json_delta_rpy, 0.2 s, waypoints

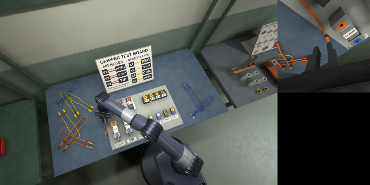R 497 430 111, -36 21 -91, -50 -87 0, 18. Base. Camera 249 301 1086, 35 -16 -92, -34 -94 3

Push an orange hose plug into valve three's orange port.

{"arm": {"position": {"x": 12.8, "y": 6.0, "z": -40.0}, "rotation": {"roll": -12.0, "pitch": -19.7, "yaw": 3.9}}}
